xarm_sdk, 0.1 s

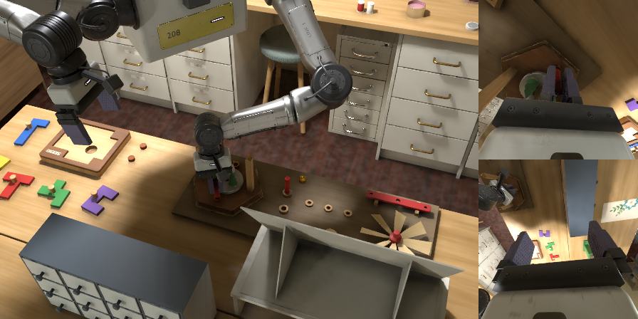R 389 -343 525, 18 12 -98, 66 -75 3, 94. L 307 -89 108, 23 -8 -97, -34 -94 0, 13. Base. Camera 1169 -419 1149, -63 30 -72, 47 88 -5
right.set_servo_cartesian([389.3, -343.0, 525.1, 178.1, -12.2, 42.1])
right.set_gripper_position(850)
left.set_servo_cartesian([306.7, -88.9, 108.2, -179.8, -13.9, -20.0])
left.set_gripper_position(119)
base.move(0.0, 0.0, 0.0)

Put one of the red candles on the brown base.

left.set_servo_cartesian([306.6, -88.9, 103.9, -179.8, -13.9, -20.0])
left.set_gripper_position(86)
